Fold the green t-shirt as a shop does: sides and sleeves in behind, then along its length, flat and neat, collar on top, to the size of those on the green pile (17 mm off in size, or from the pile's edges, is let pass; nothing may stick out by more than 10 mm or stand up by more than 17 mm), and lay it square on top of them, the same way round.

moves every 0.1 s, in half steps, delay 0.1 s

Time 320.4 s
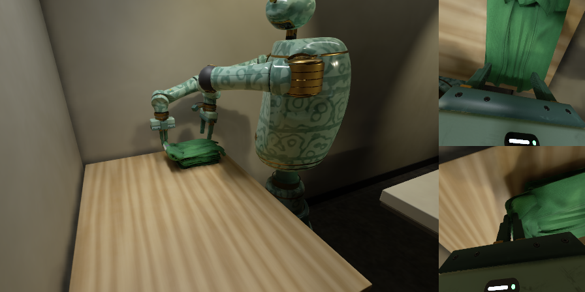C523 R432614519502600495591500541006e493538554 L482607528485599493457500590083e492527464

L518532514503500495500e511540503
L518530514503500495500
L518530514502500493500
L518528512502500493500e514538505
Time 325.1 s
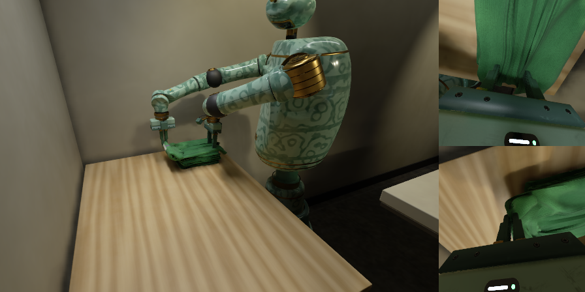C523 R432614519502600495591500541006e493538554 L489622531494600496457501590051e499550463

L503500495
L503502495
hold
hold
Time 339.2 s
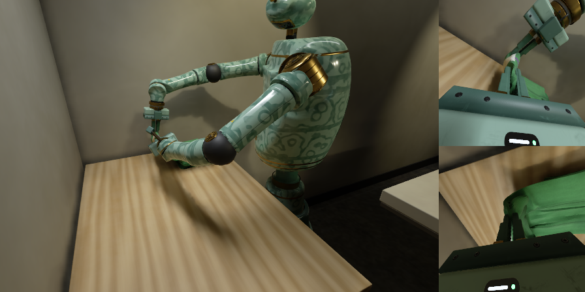C523 R423601517489599489589515542006e492532557 L432599495458521588580463547009e500563395

R533476514508500483500 L533476516
R533480516508500483500 L533478516
R533484514508500483500 L533482514501500498500
R533486514508500481500 L533486514
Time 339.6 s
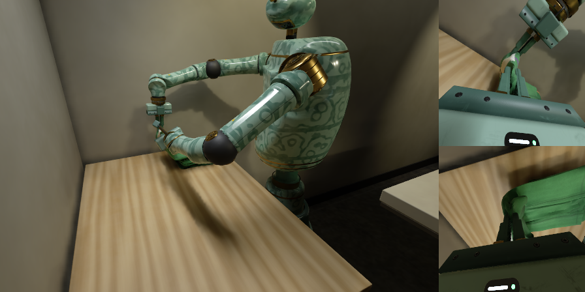C523 R429596520499600494590503543006e492527558 L438594498458521588580462547009e500562392

R533490514508500481500 L533488514
R531492515508500483500 L531490515502500499500
R528494513507500486500 L528492513501500498500
R526496512507500488500 L524496512
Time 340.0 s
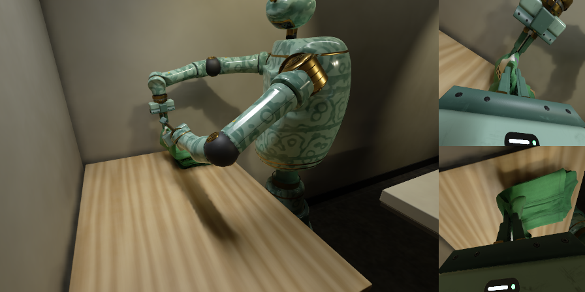C523 R436594523511599500590490542006e492525558 L444591501458521588579460547009e501562391

R523498510505500488500 L521498511
R520498507503500489500 L519498510
R516498506504500491500 L516498506
R509498504 L509498504
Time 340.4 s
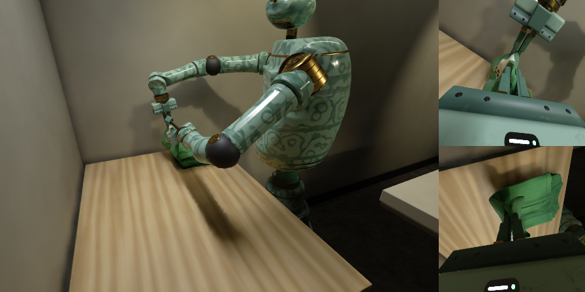C523 R440593525520598503589481542006e492524558 L449591504458521588578459547009e502563391

hold
R502500501
L502500499
L502500499500500500500
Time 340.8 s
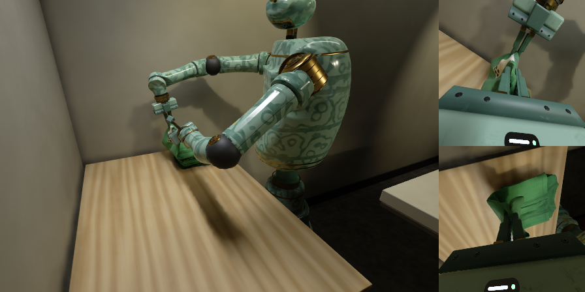C523 R441593526522598504588479542006e492524558 L450591504458521588578459547009e502564391

hold
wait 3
L501498502
R501498502 L501498504 B499501500
R498498507 L500498506 B499503500
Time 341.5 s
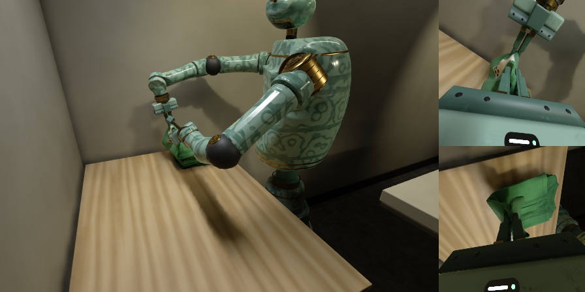C523 R442593526521598504588479542006e492524558 L450591504458521588578459547009e502564391

R497498511 L498498509 B498505500
R495500514 L495498512 B497507500
R496500516 L494500516 B496508500
R495498520 L495498520500500500500 B495510500
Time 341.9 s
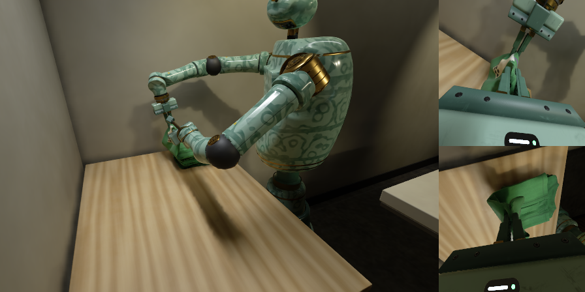C523 R441593526522598504588479542006e493524556 L450591504458521588578459547009e502564391

R492498525 L494498524 B495511500
R492498525 L492498525 B494512500
R491500527502500499500 L490500525 B494513500
R491500529 L491500527 B493515500
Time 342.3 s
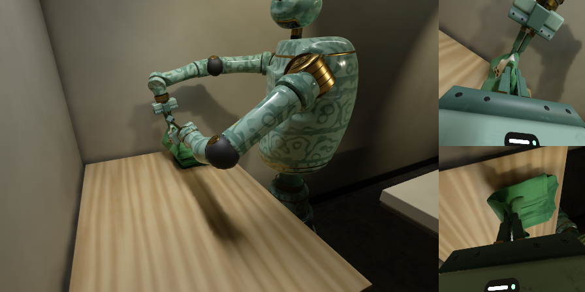C523 R441593526522598504588479542006e494524553 L450591504458521588578459547009e502564391

R491498529 L491498529 B493515500
R491498529 L489498530 B493515500
R490498532 L490498532 B493515499
R490500532 L490500532 B493515499
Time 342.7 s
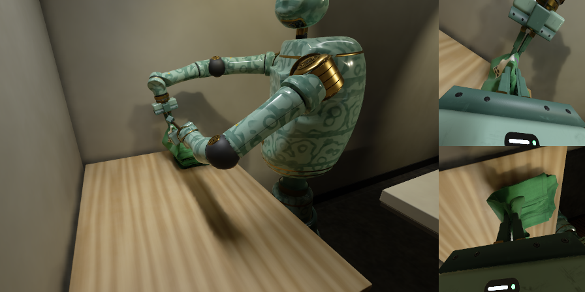C523 R441593526522597504588478542006e497524545 L450591504458521588578459547009e502564392

R489498530 L491498529 B493515500
R491498527 L492498527 B493514500
R492498525 L492498525 B494513500
R492500525 L491498523 B494512500
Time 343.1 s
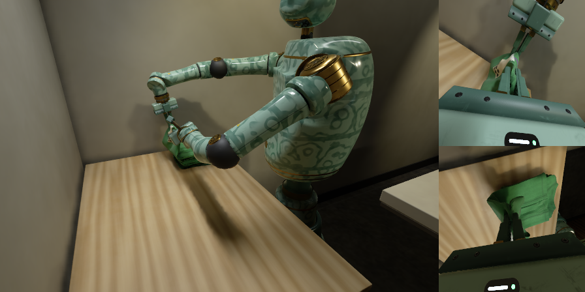C523 R442593525522598504588478542006e499525537 L450591504458521589578459547009e502564392

R491500523 L491500521 B495511500
R494500518 L494500518 B496509500
R496498516 L495498514 B497508500
R497500513 L497498513 B497506500
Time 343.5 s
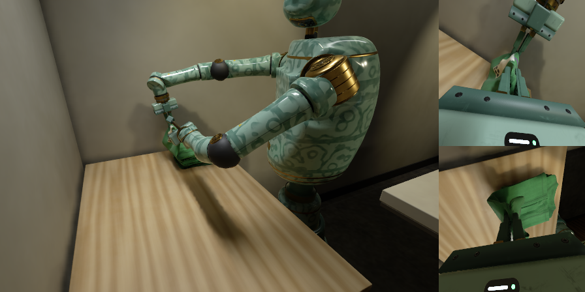C523 R441593525522598504588478542006e500526532 L450591504458521588578459547009e503563392

R498498509 L500498508 B498504500
hold
hold
L500500500
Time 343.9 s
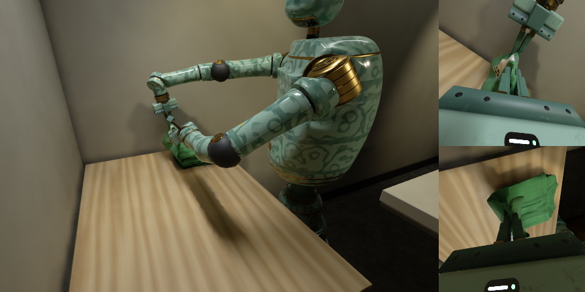C523 R441593525522598505588478542006e501527528 L450591504458521588578459547009e503563392

hold
hold
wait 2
R507500502501500498500 L507500502
R514500507503500495500 L514500505501498498500
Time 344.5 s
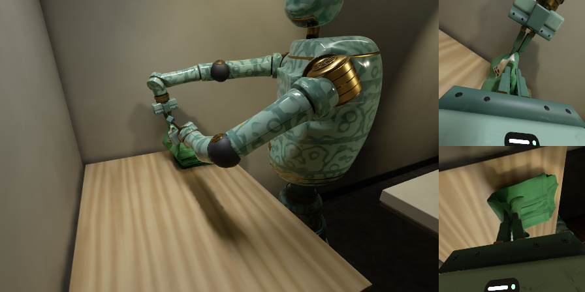C523 R441593525522598504588478542006e501527528 L450591504458521588578459547009e503563392

R521500509503500495500 L519500508
R523502509502500493500 L521502509503500497500
R525504510502500491500 L523504510503500497500
R526506512504500491500 L526506512503500495500
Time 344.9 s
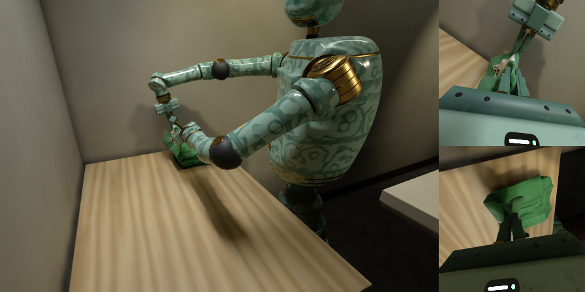C523 R445594527525597506588475541006e501526533 L453591505458521588577457547009e505565392

R526508514506500490500 L528508511501498496500
R528510511505500488500 L526510512501498496500
R528514511505500488500 L526514512503498495500
R525516510504500491500 L525514510503500495500
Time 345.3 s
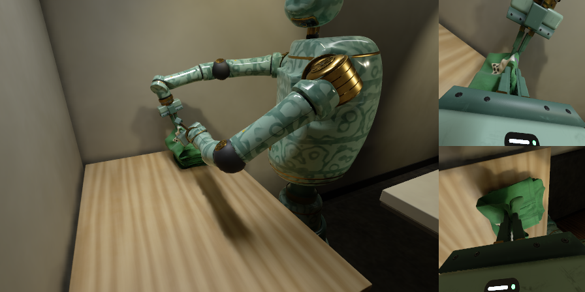C523 R450596530532594509586467540006e502526535 L458593508458521588575454547009e507568393

R525518510 L525518510
R523518510 L523518510499500502500
R521520509 L521522509499500504500
R518522506499500502500 L519522508499502504500
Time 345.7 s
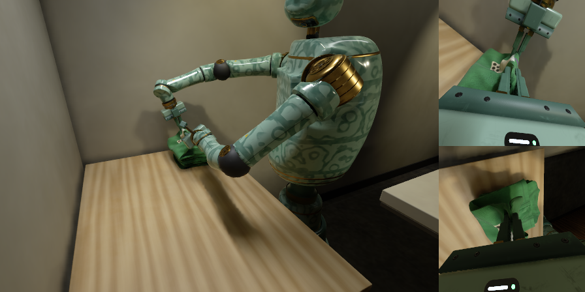C523 R455599532535593511584463540006e503527540 L463597510458521588574452547009e511573395

R516524504 L514524505499502504500
R512522505 L512524505497500505500
R510522506499500502500 L512522505
R509520504 L509520504499500502500
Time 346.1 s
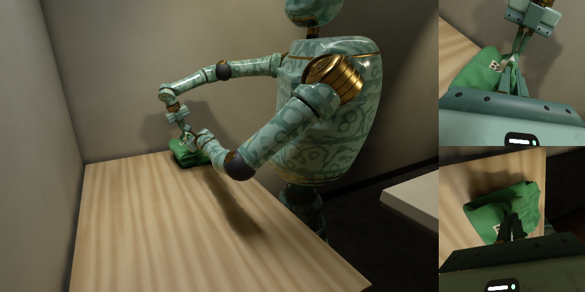C523 R458604533534593510584464540006e505529545 L466602512458521588576455547009e515577397

R507516502 L506516500
R504514501 L504514501499502502500
hold
L502502501
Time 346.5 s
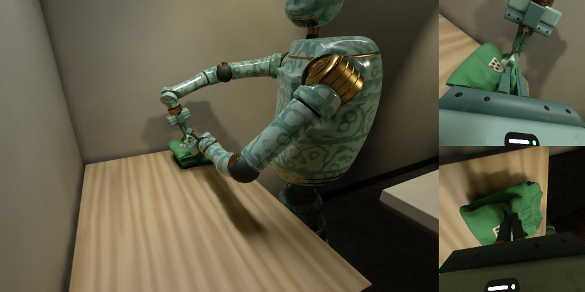C523 R459608534533594510585466540006e506531547 L467606512458521588577457547009e517579398

hold
hold
hold
R502502501501500502500 L502502499499500504500
R504506501499500502500 L502504499
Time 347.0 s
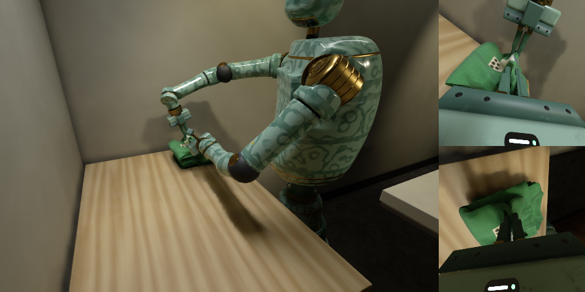C523 R459609534533594510585466540006e506531547 L468606512458521588577457547009e517579399

R506508500499500504500 L504506501498500507500
R504508501499500504500 L504508501498500507500
R504508501497500505500 L504510501498502507500
R504510501497500505500 L504510501498502507500
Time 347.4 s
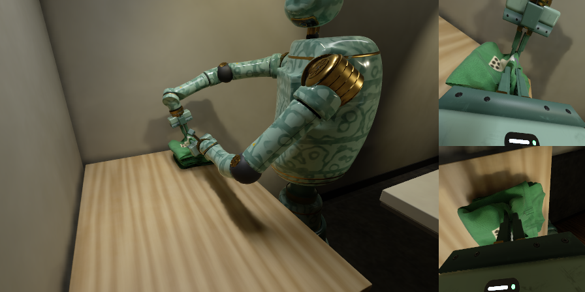C523 R460610534530595509586468541006e508532550 L468608513457520588579461547009e519581399

R505512503497500505500 L505510503496502507500
R507512502497500505500 L507512502496502507500
R507512502496500509500 L507512502495502512500
R504512501493500514500 L507512502492504519500
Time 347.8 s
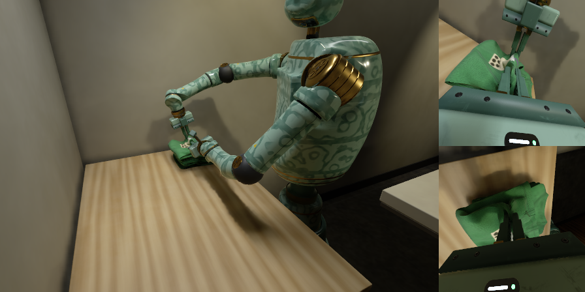C523 R461613535527596508587472541006e509532553 L469610513458521588581466547009e520582400

R504512501491500515500 L504510501491504521500
R502512501492500517500 L504512501491504521500
R500512500492500517500 L502510499490504519500
R499512498492500517500 L502510499490504519500
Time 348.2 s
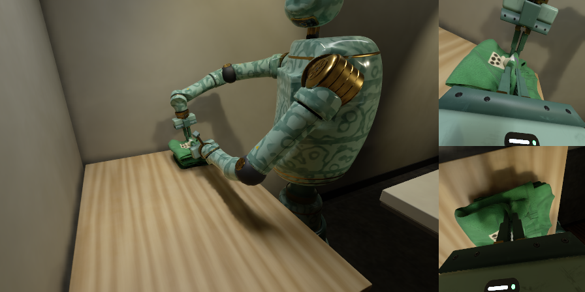C523 R461616535516599502589485542006e515534562 L470613514458520588587482546009e523584402

R499510498493500514500 L499510498490504519500
R500508500493500514500 L500508500492504517500
R500504500495500512500 L500504500493504514500
R500502500494500510500 L500502500493502512500
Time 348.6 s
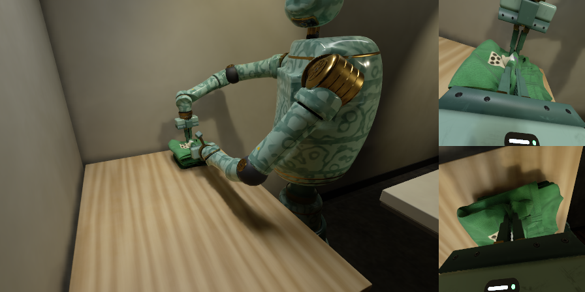C523 R461617535507600498590495543006e518535565 L470615514458520588589494544009e524584403

L499500498496502509500
R499502498499500502500
hold
hold
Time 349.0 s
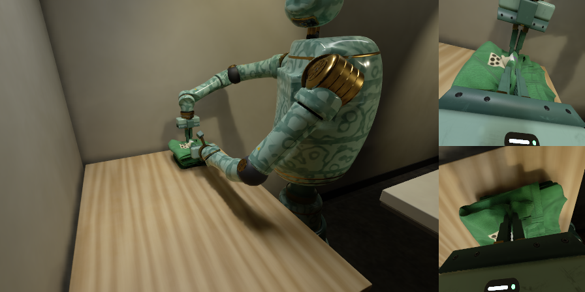C523 R461617535502600495590500543006e520535568 L470615513458520588590500543009e524584403

hold
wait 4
R502496501501500498500 L500496500500498494500
R502492501502500493500 L502492499503498489500
R502488499503500489500 L502488499505498486500
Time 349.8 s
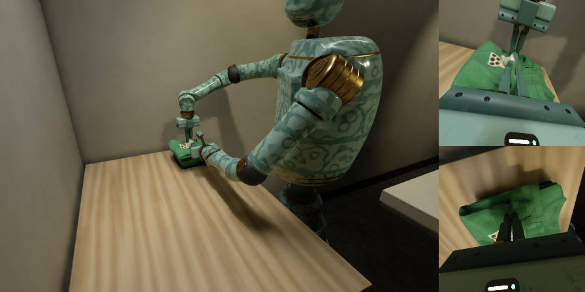C523 R461617535503600496590499543006e520535568 L470614514458521588590497544009e524584402

R502486499505500488500 L502486499506496484500
R502484501507500488500 L500482500508496481500
R503482503509500485500 L502482501509496479500
R504480501508500483500 L502480501510496477500
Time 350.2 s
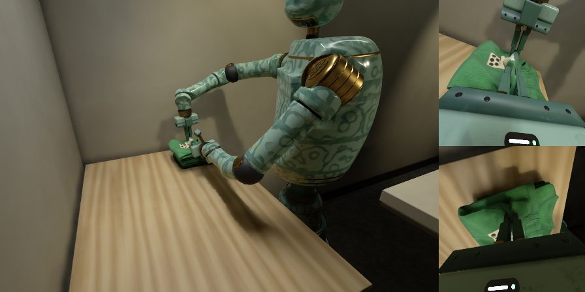C523 R461614535512599500590489543006e517533565 L470612513458521588588484546009e521582401

R504480501508500481500 L504480501512494474500
R504480501509500479500 L504480501514494474500
R507478502511498479500 L504478501513494472500
R507476502511500479500 L504478501515492469500
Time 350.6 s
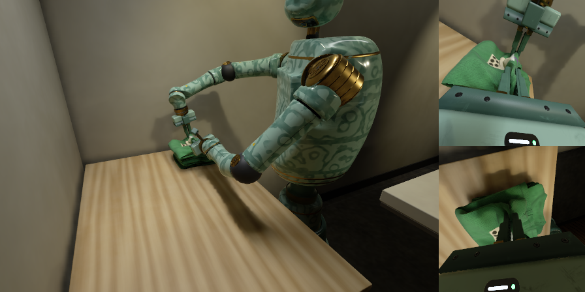C523 R462610535525597506587474542006e512531558 L471608514458521588581464547009e519580399

R507476502512500476500 L504476501515492469500
R509478504512500474500 L507478502517492469500
R509480504512500476500 L507482502515494469500
R509486504511500479500 L509488504513494472500
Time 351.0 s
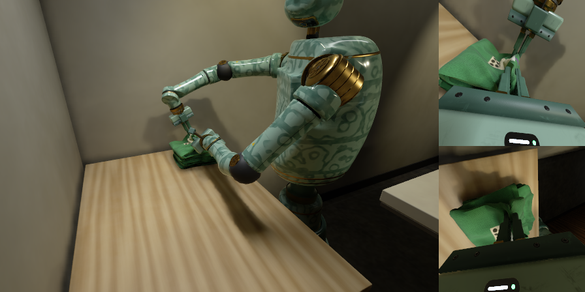C523 R464605536543589514581455539006e505529546 L472603514458521588566440546009e518580398

R512490505511500480500 L509492504514494474500
R514496507510500481500 L511496503512494476500
R514498507508500483500 L514498505509496479500
R516498506507500486500 L516500506508496481500
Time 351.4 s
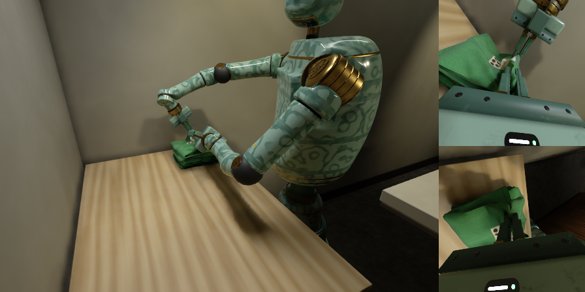C523 R466604537554582520574443535006e503532536 L474602515458521588553426543009e520581399

R516498506505498488500 L516500506508496483500
R516500506504498491500 L514500507507496486500
R514500505504500493500 L512500505506498490500
R509500504 L509500502503498495500
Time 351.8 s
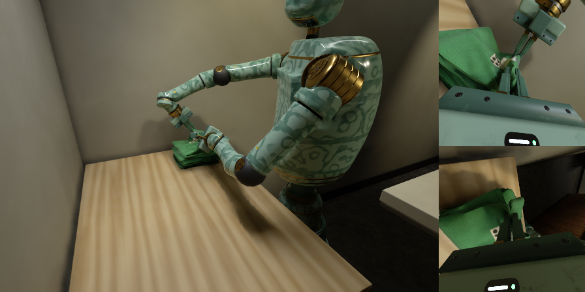C523 R469604538559578522570437534005e503533534 L476602517458521588544420541009e522583400

R504498501501500498500
hold
hold
hold
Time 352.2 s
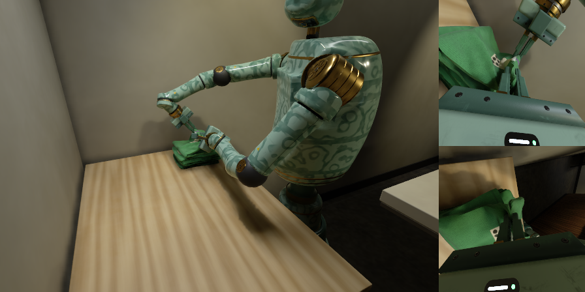C523 R469604539560577523569436533005e503533534 L477602517458521588543419540009e523584400

hold
R502506499 L500504500501500498500
R502512499501500502500 L500510500
R500514500499500504500 L500516500
R498514501497502505500 L499516498500502500500
R498516499498502507500 L498516499501502502500
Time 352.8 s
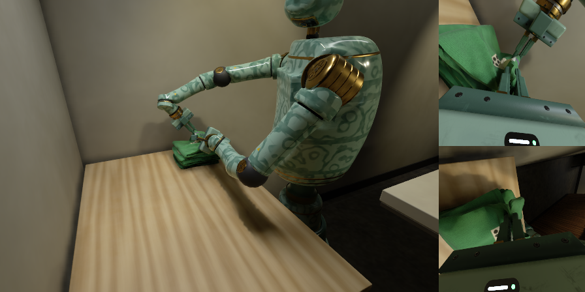C523 R469606539559578523570437534005e503535535 L477605517458521588543419540009e524584401

R497516497498500507500 L495516497
R495516497496500509500 L495516497499500502500
R493516498494500510500 L493514496497500505500
R491516496495500512500 L491514496494502510500
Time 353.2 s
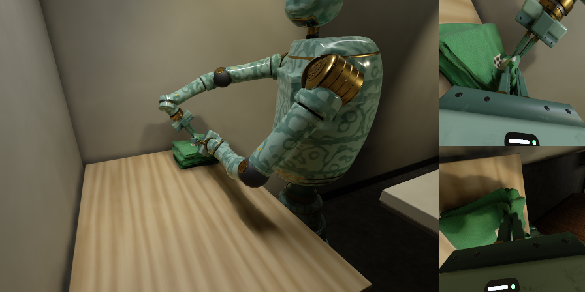C523 R468609538555581521573441534005e504535536 L476608516459521589544420540009e525585401

R488516493495500512500 L488516495493502514500
R486514493493500514500 L488512493492504519500
R486512495494500516500 L488510493490504519500
R486510495492500517500 L488508495490506523500
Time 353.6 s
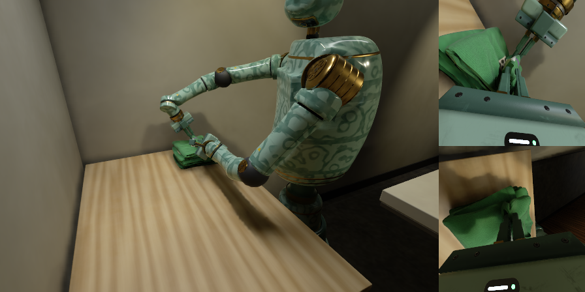C523 R466613537548586517578449537005e504536540 L474611515458521588552426542009e525585402

R486508493492500517500 L488508495488506526500
R488506493490500519500 L491506496487506530500
R488506493491500521500 L491506496485506531500
R489506497491500521500 L493504496486508533500
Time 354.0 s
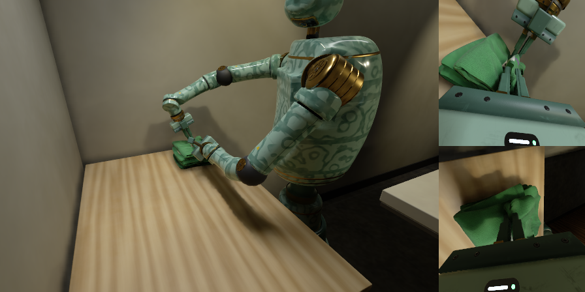C523 R463615536538592512583460539006e507534546 L471613514458521588567441545009e523584402

R491506496490500519500 L493504496486508533500
R491506496490500519500 L493506496486506533500
R493506496490500519500 L495504497485506531500
R493506496490500519500 L498504499485506529500
